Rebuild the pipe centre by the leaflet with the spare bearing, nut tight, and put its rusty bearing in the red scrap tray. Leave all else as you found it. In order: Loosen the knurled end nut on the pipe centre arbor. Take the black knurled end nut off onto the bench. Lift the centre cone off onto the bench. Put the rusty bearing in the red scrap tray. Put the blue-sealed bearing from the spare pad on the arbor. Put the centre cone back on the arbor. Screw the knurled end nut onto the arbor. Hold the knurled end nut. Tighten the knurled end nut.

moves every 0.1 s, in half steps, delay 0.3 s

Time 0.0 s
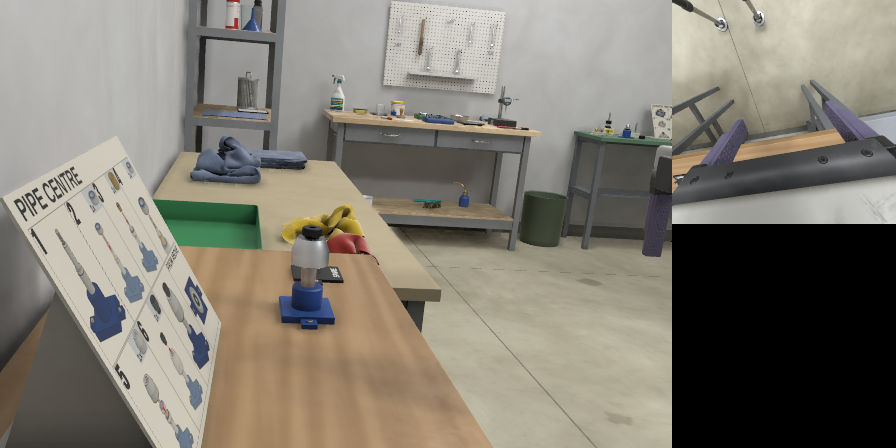C513 R601552439499600499515499401110e690512438

hold
B503499500
B511498500
B522495500
B533492500
B543490500
B552489499
B559487499
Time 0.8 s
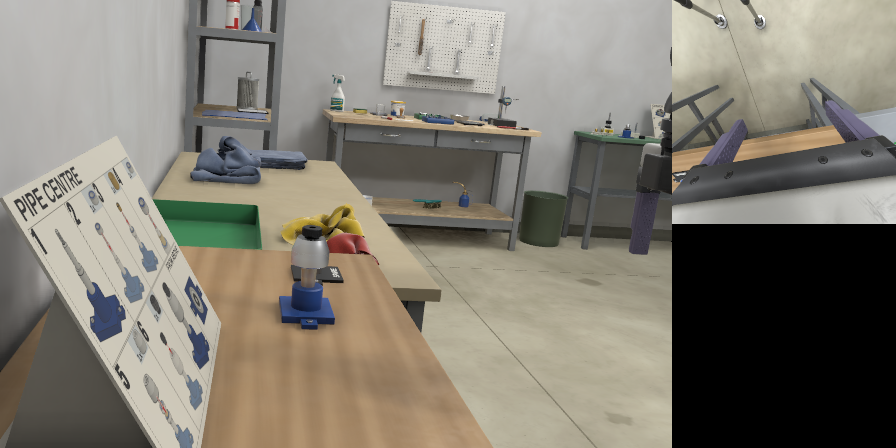C513 R596552439499600499515499401110e686512438

B563486500
B566485500
B567485499
B566485499
B563486500
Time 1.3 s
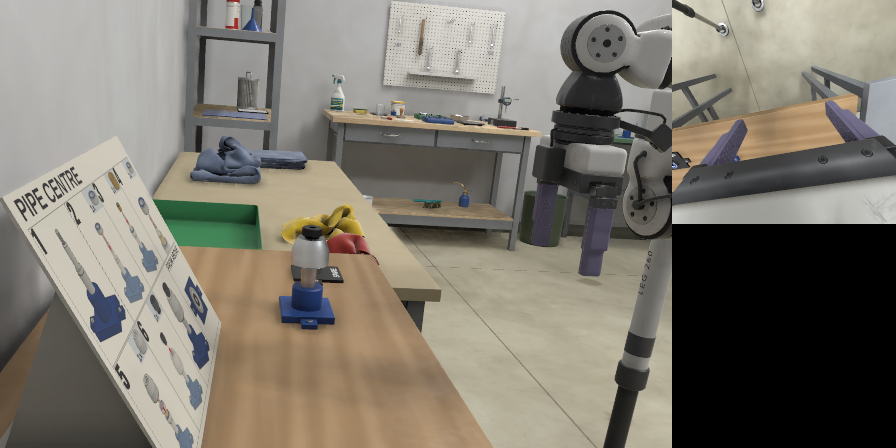C513 R565552441500600499515499401110e657512440

B558487500
B551488500
B543490499
B533492500
B523495500
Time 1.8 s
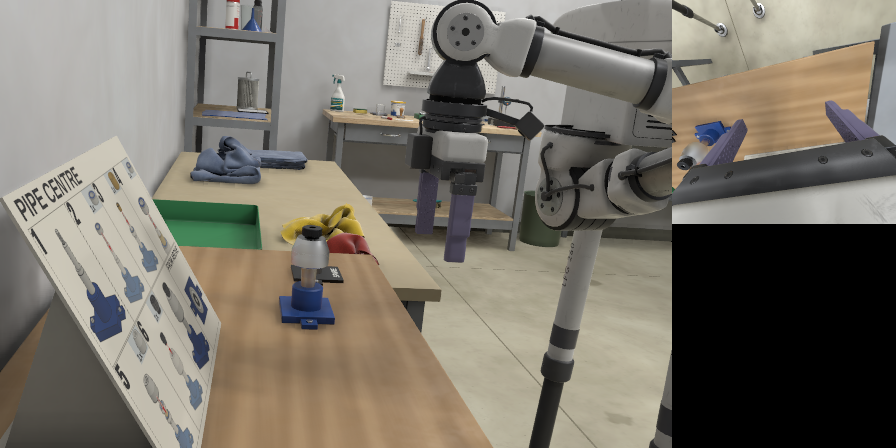C513 R531552444500600499515499401110e622512443

B512498500
hold
hold
hold
hold
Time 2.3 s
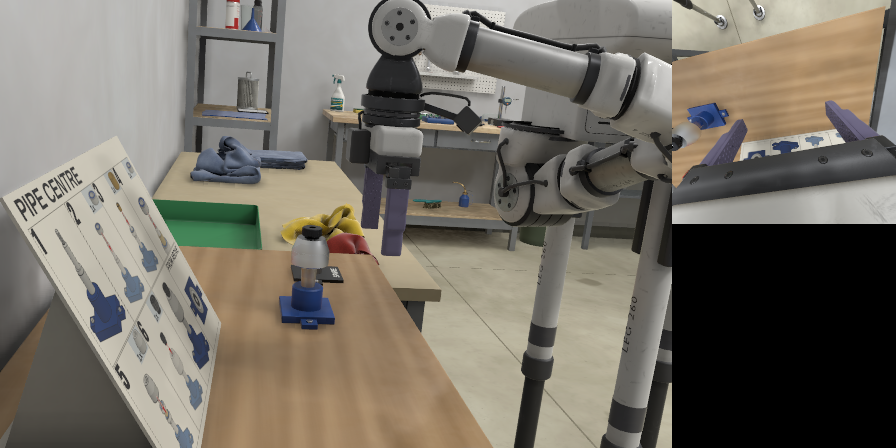C513 R517552445500600499515499401110e606512444

hold
hold
R499498502500502500460
R495496511500518500460
R490492525501538498460
R482486541503566499460e469512489
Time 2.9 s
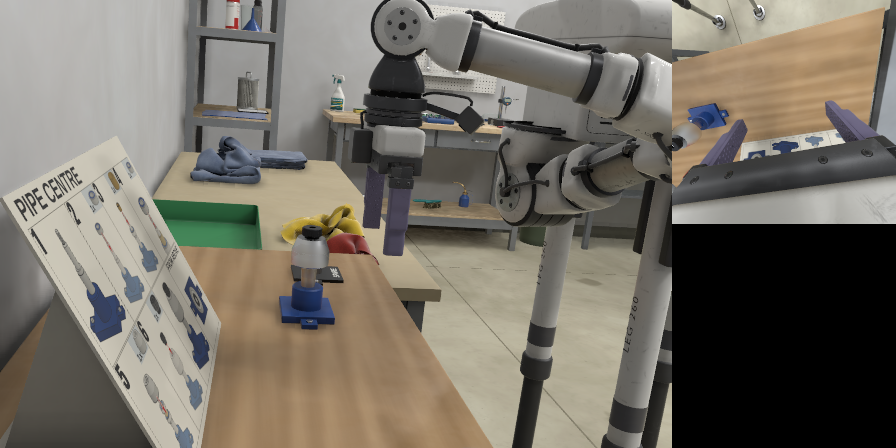C513 R517552445500600499515499401110e606512444

R474480555502588501460e459514486
R472480563500600500467e450516485
R472482566500604500500e451500493
R472486566500604500500e452490499
R471486567502604501500e447498496
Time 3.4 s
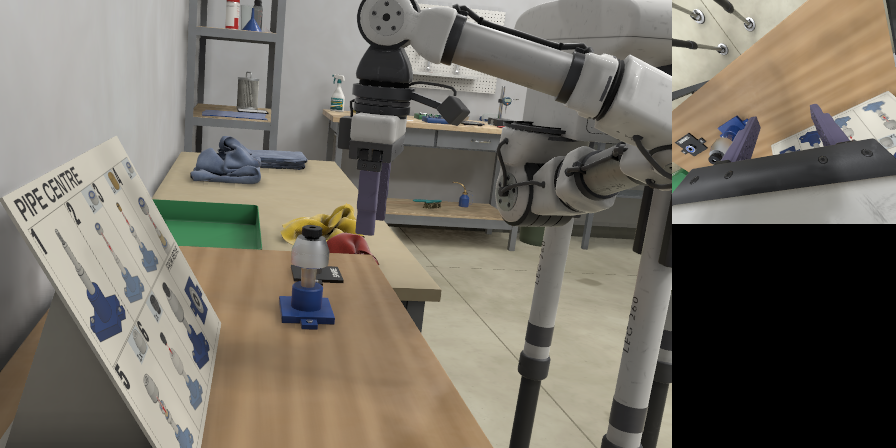C513 R514549453500600500470500404070e600515442

R469488566502604501500e448490501
R469492566502604501500e444492503
R471496567500604500500e435508499
R470498569500604500500e439498504
R468500568502604501500e438496509
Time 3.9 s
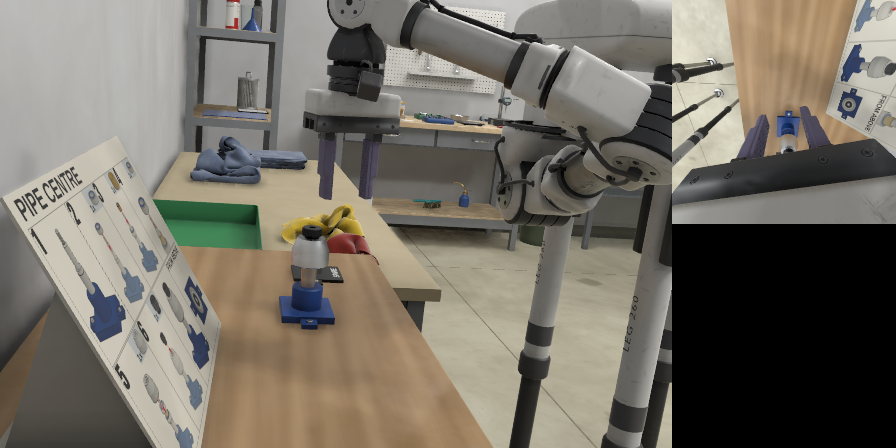C513 R506545471500600500405500469044e587514441

R470500569502604501500e431510506
R470500569502604501500e434502511
R468500568502604501500e433498517
R470500569502602501500e432502519
R472500566502598501500e439496522
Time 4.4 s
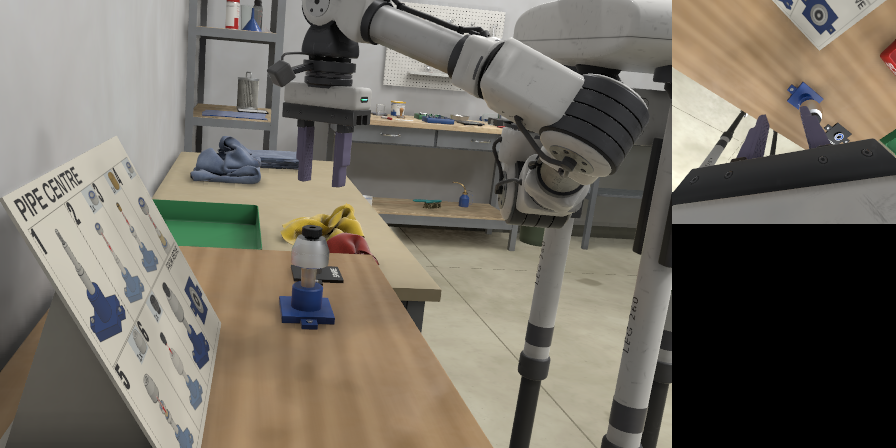C513 R498544489500600500420500560044e570514442

R478500550500578500500e455492520
R485500533500554500500e464502514
R492500516500526500500e479506505
R497500505502508501500
hold
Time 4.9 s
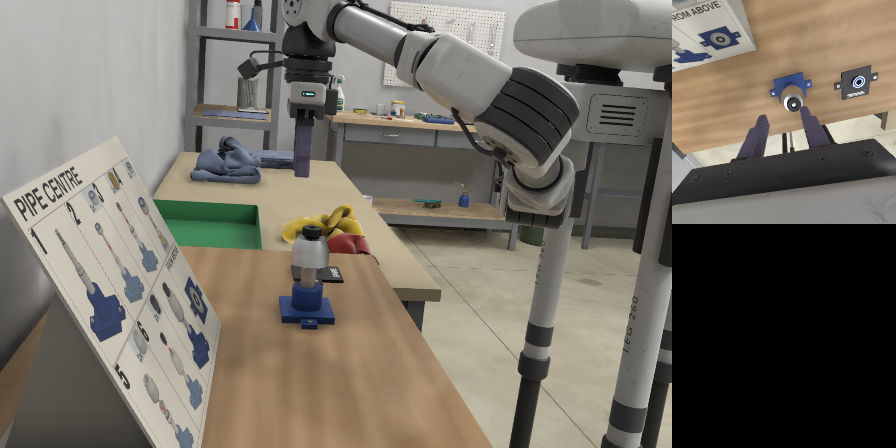C513 R490545505500600500495500600044e553513447

hold
R509518501500506500500
R518538505500514500500
R527560506500522500500e514530483
R532572507500526500500e530512484
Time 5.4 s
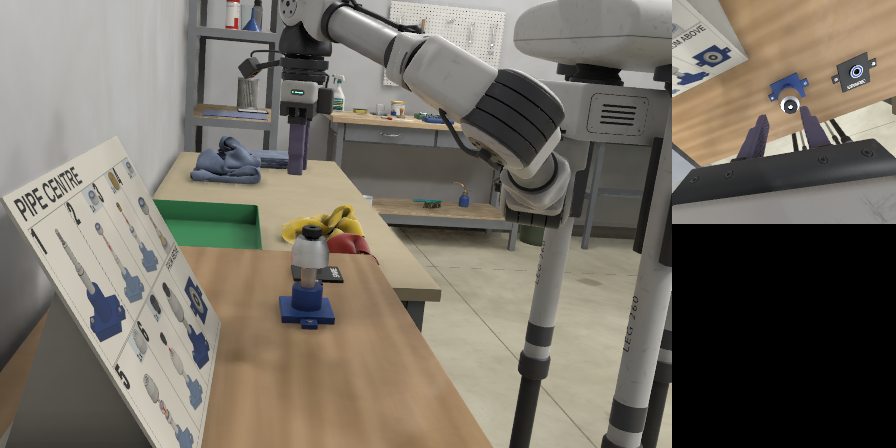C513 R489544508500600500507500600044e551514447

R524576504500518500500e529510486
R512570501500508500500e512522489
R503556499e503524492
R500538500e501516496
R500518500
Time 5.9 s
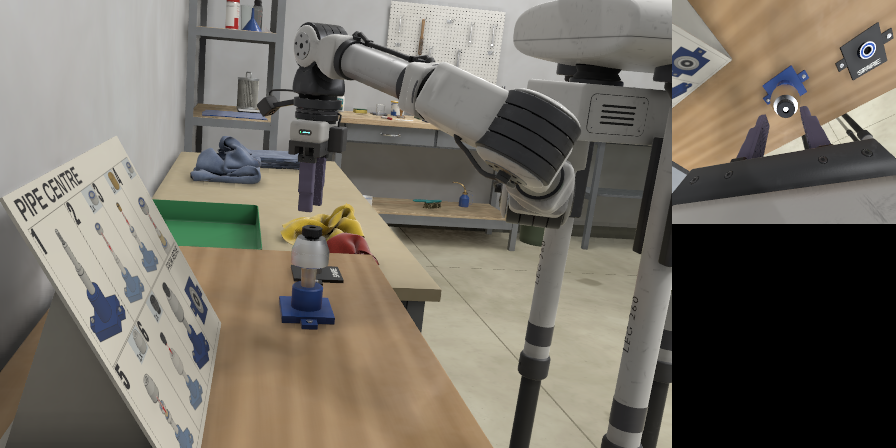C513 R496560509500600500524500597044e556519444

hold
hold
R500500500
R500500500500502500460
R500500500500502500460
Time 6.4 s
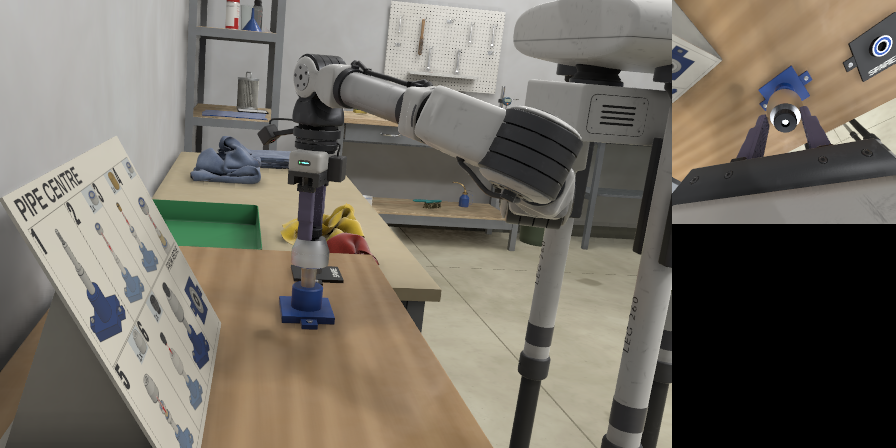C513 R496569509500600500525500597044e556523442

R500500500500500500460
hold
hold
R500500500500500500469
R499500497500496500500
R499500497498472499500
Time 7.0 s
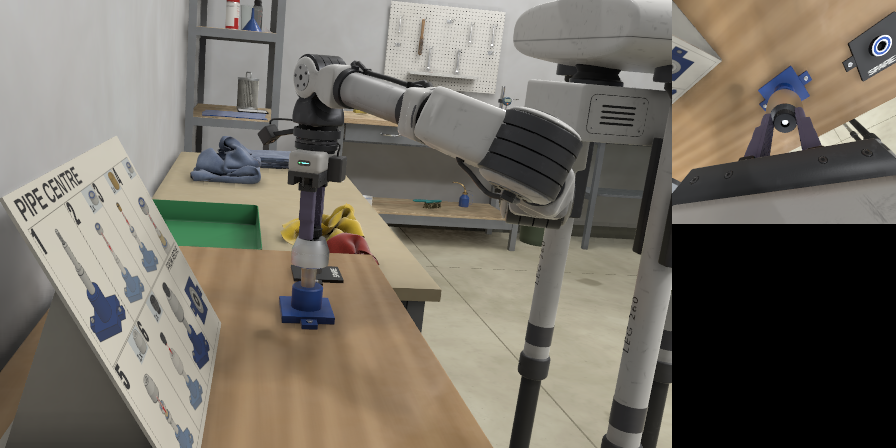C513 R496569509500600500525500597029e556523442

R499500497498442499500e509474504
R498498499499414502500e517458507
R500498500499400502500
R500498500500394500500e508478506
R500498500498392499500
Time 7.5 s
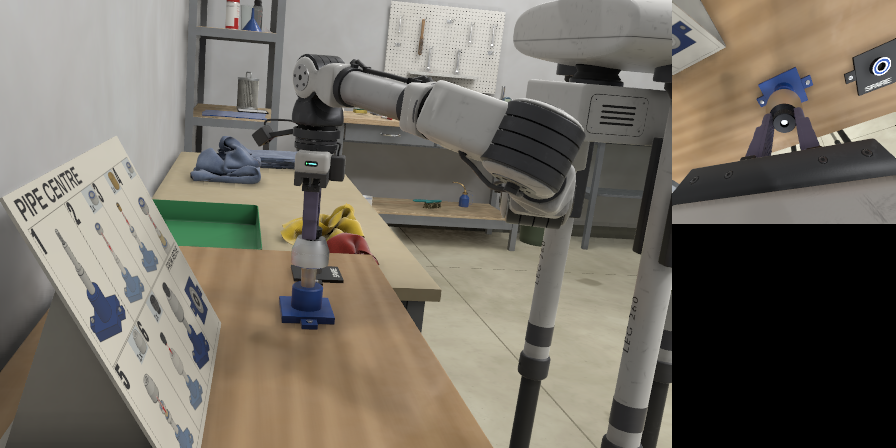C513 R496569509500600500498500600029e556521443

R501498503498392499500e499498502
R501498503498394499500
R499498504498396499500e496504499
R499496504498394499500
R498496503500394500500e496504499
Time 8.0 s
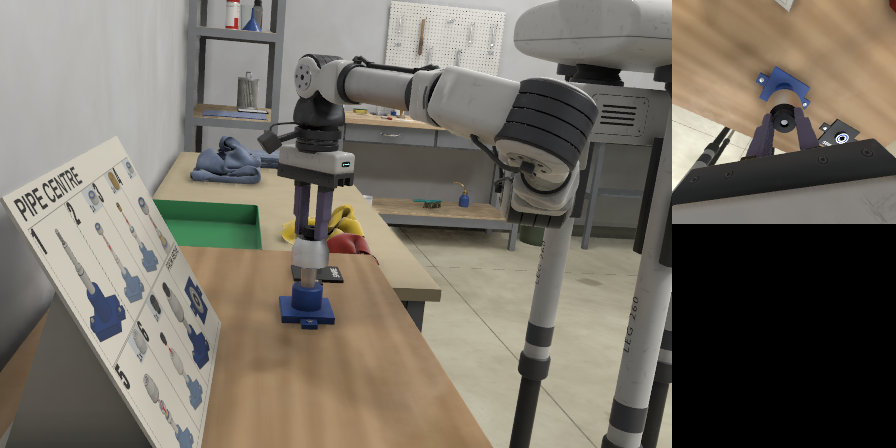C513 R497569509500600500417500555028e559515444

R497496505500394500500
R497496505500394500500e493504500
R495496507500394500500
R494496505499394502500e494502501
R494496505499394502500e494504501
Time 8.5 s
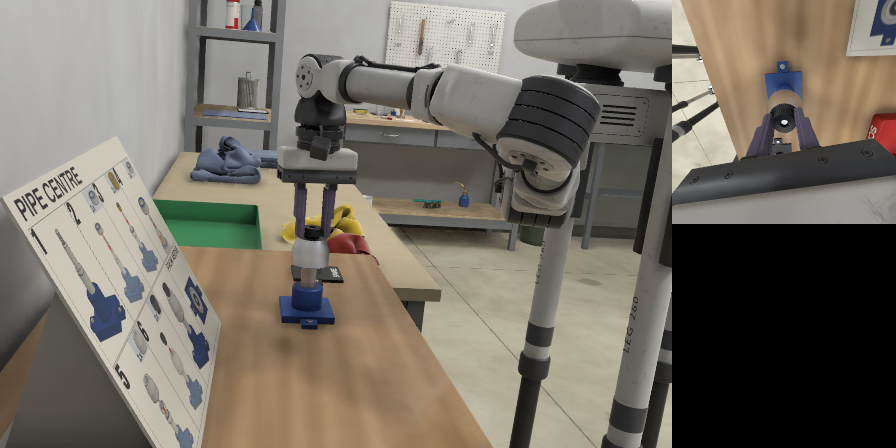C513 R497569509500600500407500463028e560514444

R493496503501394503500e497510498
R493496503501394503500e500500500
R492494502499394502500e497500501
R492494502498394503500e501492503
R493494500498394503500e499498502
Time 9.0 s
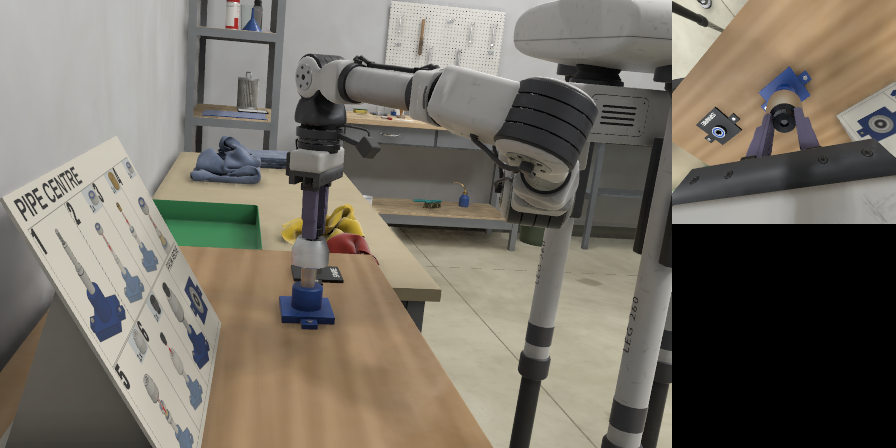C513 R498569509501600500478500402028e559515444

R493494500498394503500e501492503
R494494498499394502500e499498502
R494494498497394501500e496504499
R495494497497394501500e499498502
R495494497497396501500e504482505
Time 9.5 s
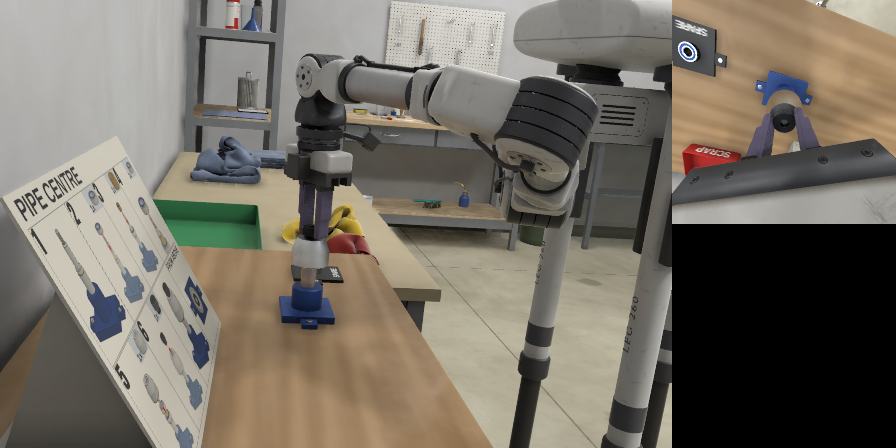C513 R497568510501600501568500426028e559515444

R497494498497406501500e499494502
R498494496497424501500
R498494496497456501500
hold
hold
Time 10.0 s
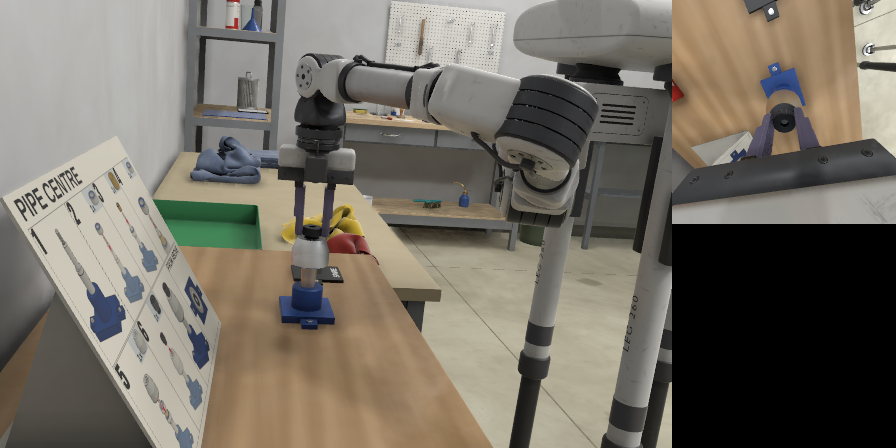C513 R497568510500600501600500508028e560514444

hold
R499494497497500501510
R499494497497500501507
hold
hold
R499494497
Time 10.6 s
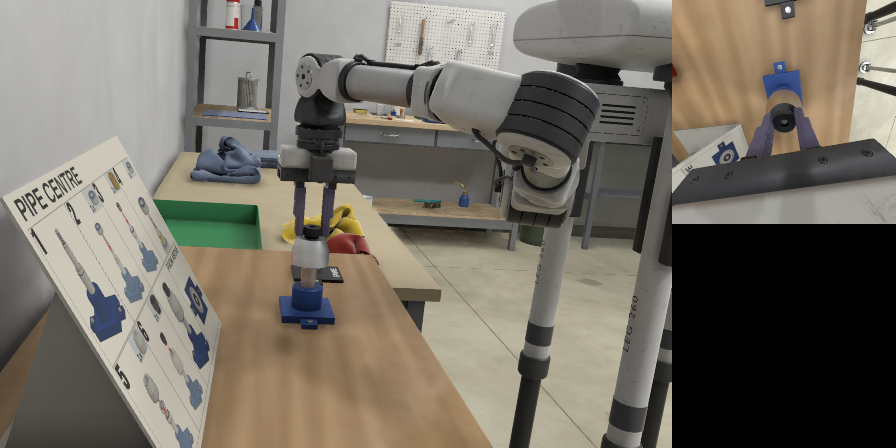C513 R497568510500600501598500521028e560513444

R501500498500502500500
R500500500500518500500
R500500500500544500500
R500500500500570500500
R500502500500590500500
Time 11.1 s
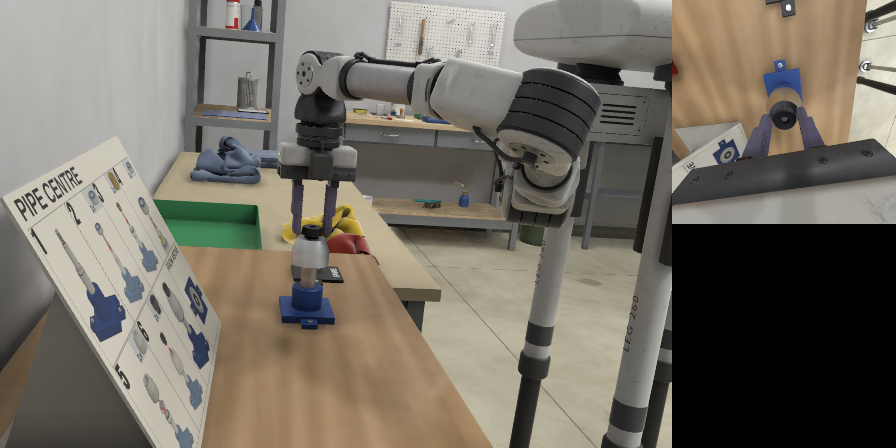C513 R497568509500600500598500520035e560513444

R500502500501602498500
R500502500500606500500e488530497
R500502500500606500500e497504501
R501500498500606500500e494508501
R500500500500606500500e500498500
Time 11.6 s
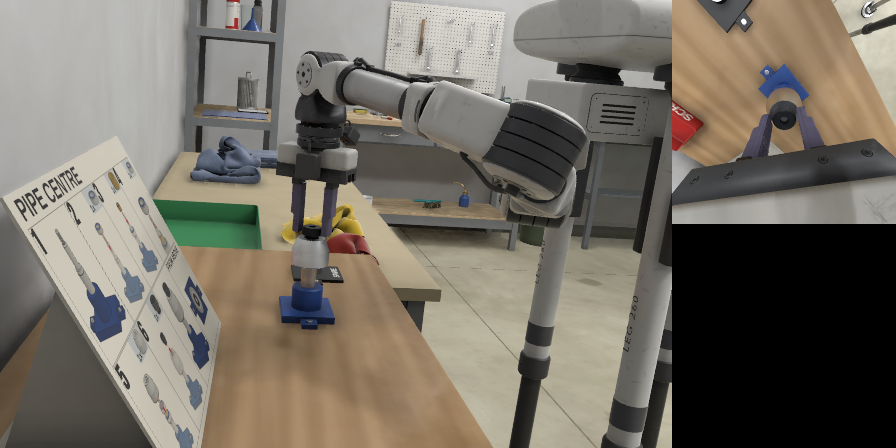C513 R497568509500600500590500456035e556523442

R500500500500606500500e500500500
R500500500500606500500e502492501
R500500500500606500500e496508499
R500500500500606500500e500500500
R500502500501606498500e497504501
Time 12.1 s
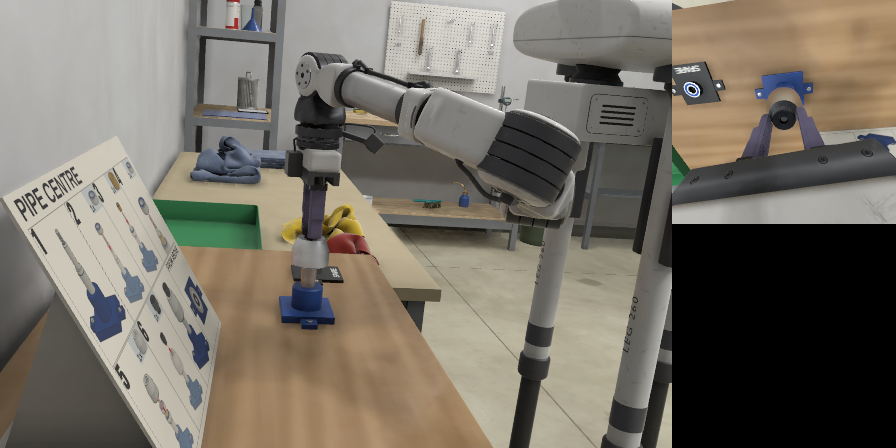C513 R497568509500600500515500401035e556524442

R500500500500606500500e504490501
R500500500502606501500e504500498
R500500500500606500500e503494499
R500502500500606500500e500500500
R500500500500606500500e498504499
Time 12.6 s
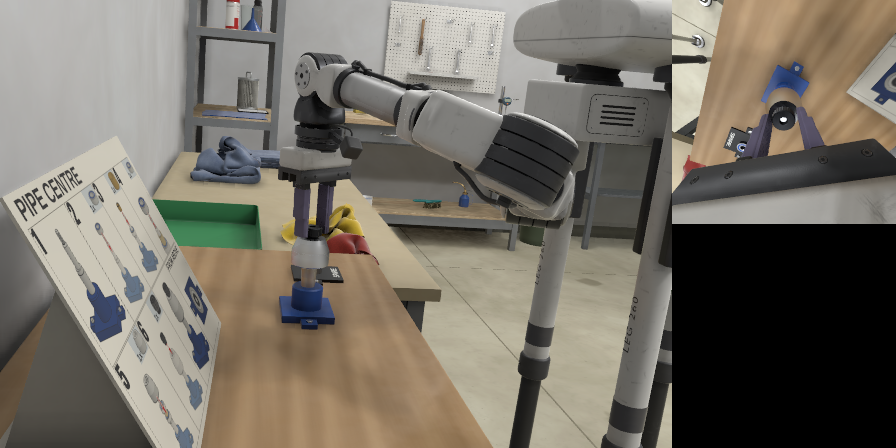C513 R497568509500600500427500432035e555524442

R500500500501606498500e498504499
R500500500500606500500e500500500
R500500500502606501500e503500499
R500500500502606501500e498510499
R500500500500606500500e500498500
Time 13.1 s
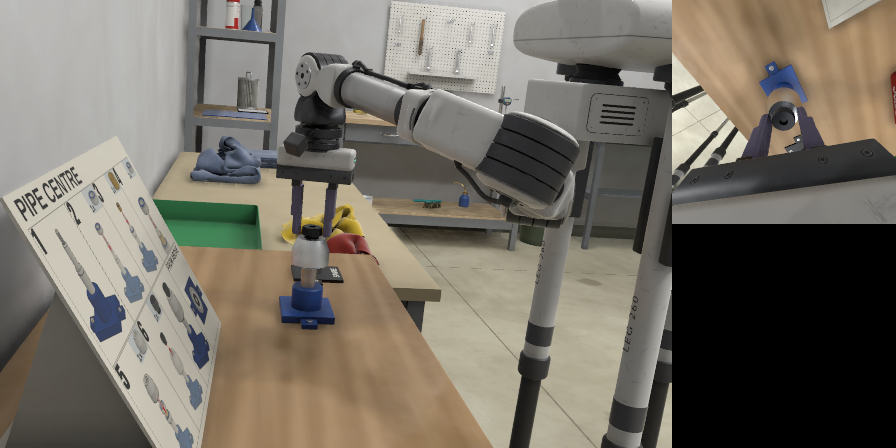C513 R497568509500600500402500522035e555525442

R500502500500606500500e500500500
R500500500500606500500e504490501
R500502500501598498500e498504499
R500500500501584498500
R500500500502560501500e491524499
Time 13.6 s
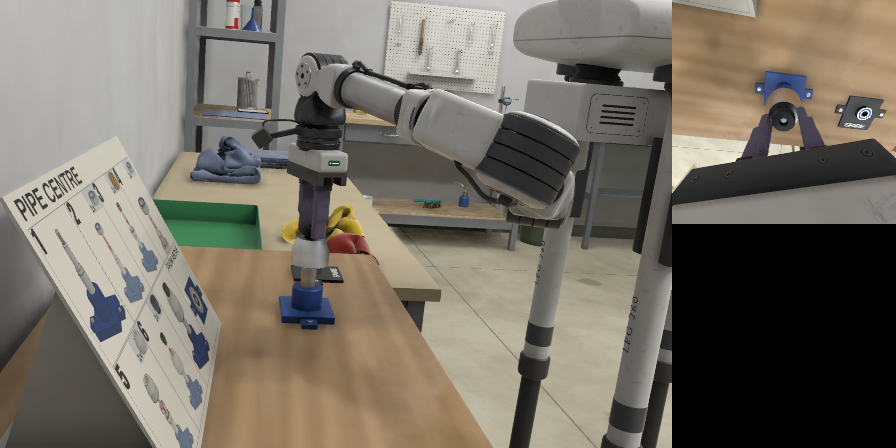C513 R497568509500600500463500593035e555525442

R498500499502528501500
hold
hold
hold
R502500501500500500464
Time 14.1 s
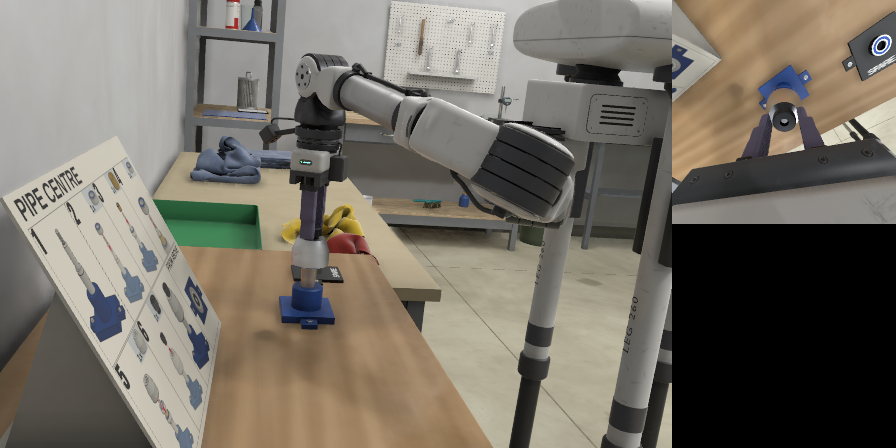C513 R497568509500600500525500597035e554528442

hold
R500500500
hold
hold
hold
R500500500498484499500
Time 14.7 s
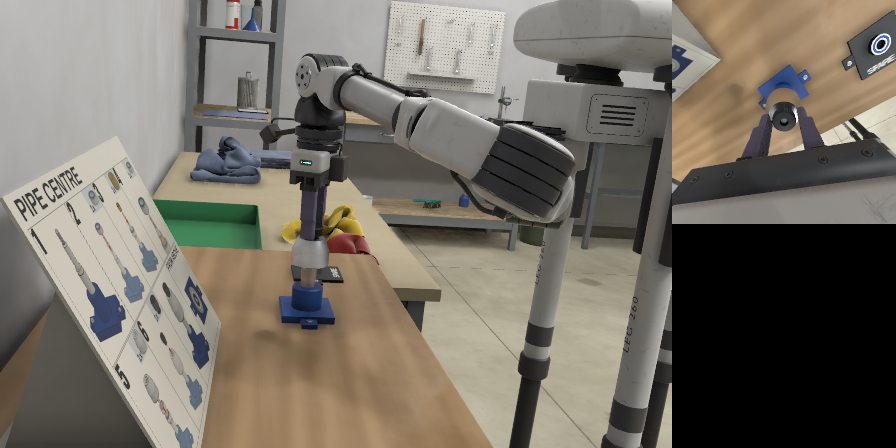C513 R497568509500600501525499597031e554528442

R500500500498458499500
R500500500499430502500e512470503
R500498500499408502500e517456507
R500498500498398499500e519450508
R500498500498394499500e518448512
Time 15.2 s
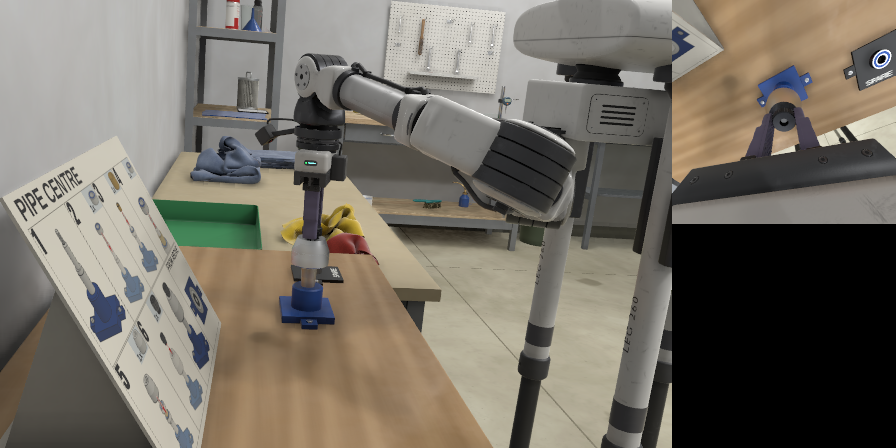C513 R497568509500600500505500600029e555527442

R500498500497394501500e513462509
R499498502497394501500e501484506
R499498502498394499500e499494502
R499498502498394499500e499496502
R499496502498394499500e499496502
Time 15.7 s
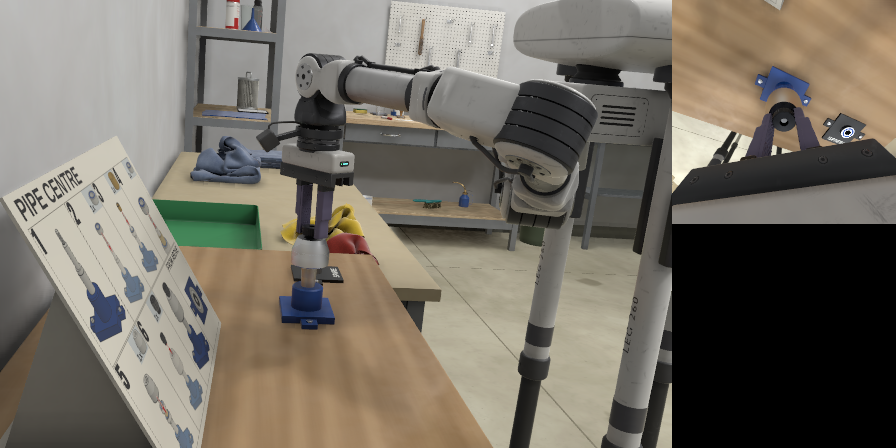C513 R497568509500600500423500563029e559516444

R499496502498394499500e497498501
R499496502500394500500e499496502
R499496502500394500500e499496502
R499496502500394500500e496506499
R499496502500394500500e497500501
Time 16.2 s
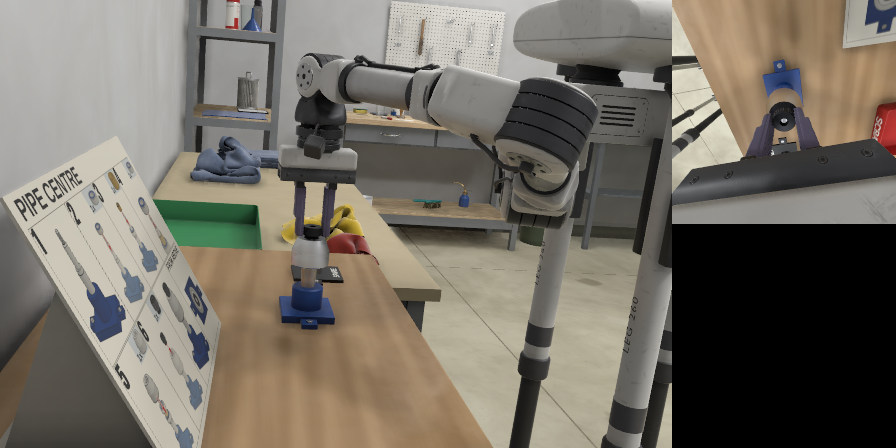C513 R497568509500600500404500472029e559515444

R499496502500394500500e497502501
R499496502500394500500e501492503
R497496501500394500500e497502501
R497494501500394500500
R497494501498394499500e497500501
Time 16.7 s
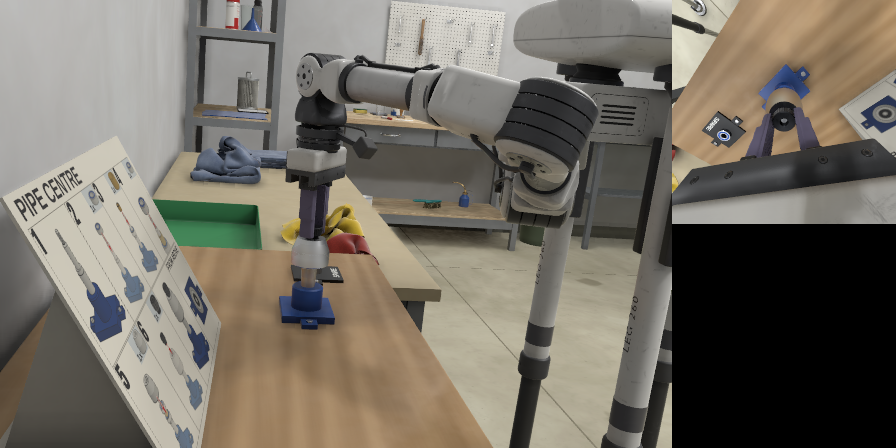C513 R497568509500600500469500405029e559515444

R497494501498394499500e497500501
R497494501499394502500e494510498
R497494501499394502500
R497494501499394502500e499498502
R497494501497392501500e501492503
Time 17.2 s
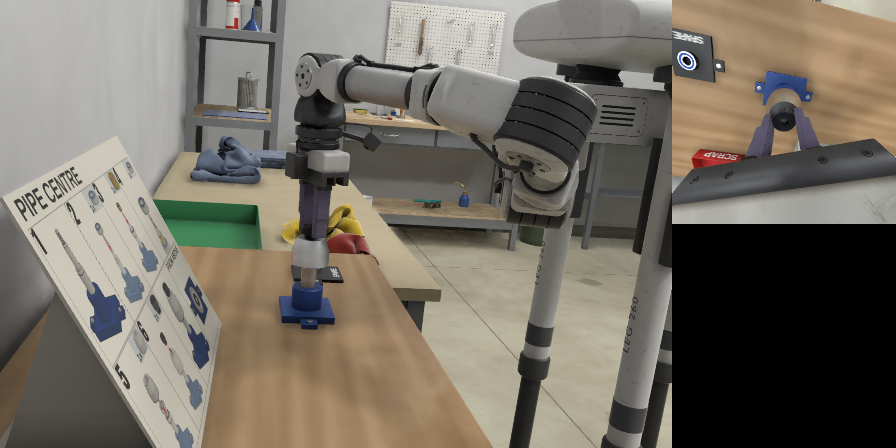C513 R497568509500600500560500420029e559515444

R498494499498402499500e496504499
R498494499500416500500
R498494499500440500500
R499494502500470500500
hold
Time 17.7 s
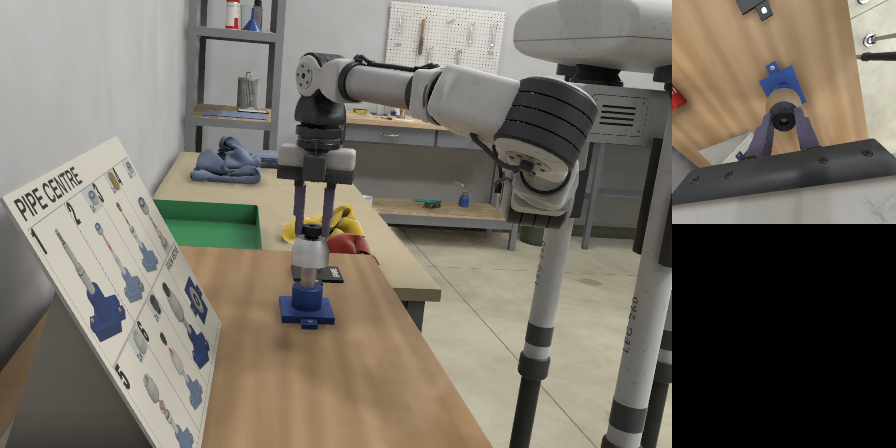C513 R497568509500600500600500500029e559515444

hold
R498494499500502500510
R498494499500502500507
hold
hold
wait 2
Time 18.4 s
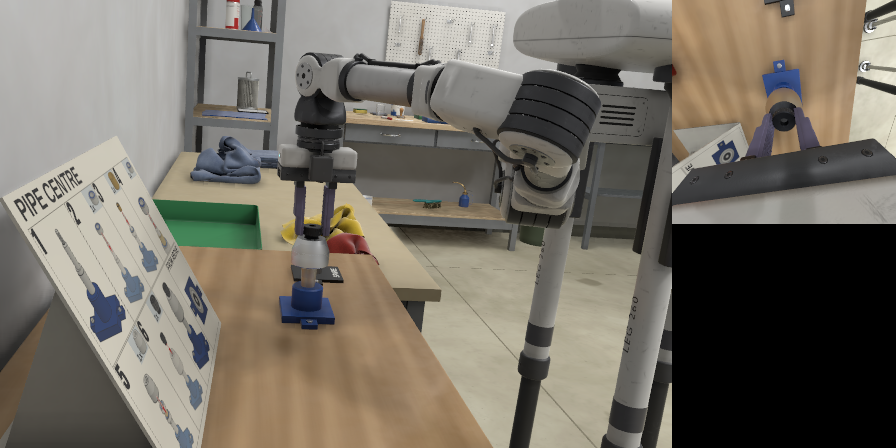C513 R497568509500600500598500520029e560513444

R500500500500504500500
R502500501500528500500
R502500501500558500500
R500502500500584500500
R498502499500598500500
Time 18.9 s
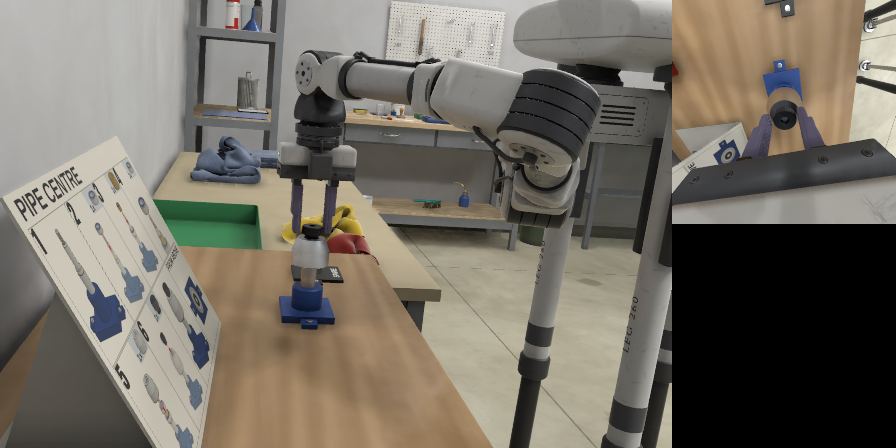C513 R497567509500600500598500519036e560513445

R500502500500604500500e480544494
R500500500500606500500e492518497
R501500498500606500500e497506501
R501500498500606500500e502496501
R500500500500606500500e500500500
